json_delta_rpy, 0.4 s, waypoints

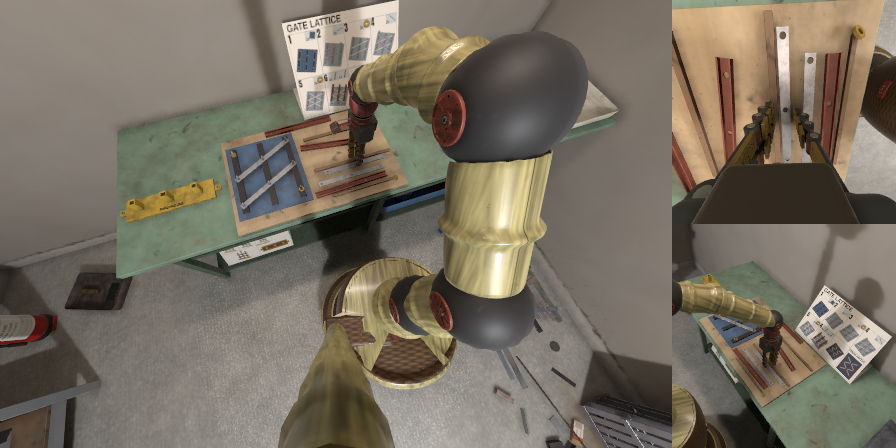R 538 85 52, 1 -1 -100, -96 -28 -1, 31. Base. Camera 31 189 714, 36 -2 -93, -6 -100 0

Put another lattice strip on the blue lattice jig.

{"arm": {"position": {"x": -4.7, "y": -1.6, "z": -0.4}, "rotation": {"roll": 0.0, "pitch": 0.2, "yaw": 0.0}}}
